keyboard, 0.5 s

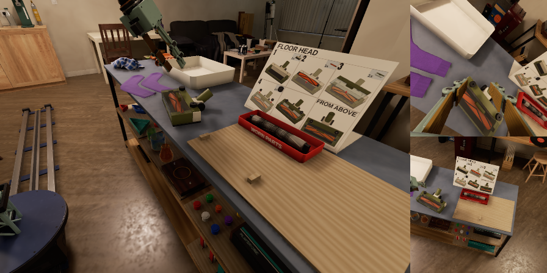R -132 212 876, 49 84 21, 80 -35 -48, 70. Base. Camera 391, 1 56 83, 100 -1 0

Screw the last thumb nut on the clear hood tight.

> a9 r16 s4 i4 l8
